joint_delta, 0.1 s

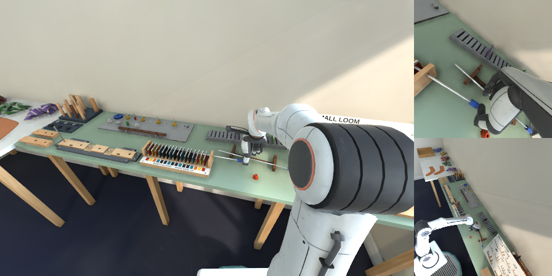R joints 5 10 110 -17 44 2, 600 -41 36, -24 6 -97, 94 -25 -25, 12, tips 24 43 155, 25 91 157, 9 62 105, -14 57 93, -30 55 85. Torso joints 364. Camera 27 155 643, 78 -1 -62, -1 -100 0

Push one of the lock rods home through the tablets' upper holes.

R461509489476507550499t500500500i500500500m500500501r500500500l500501500
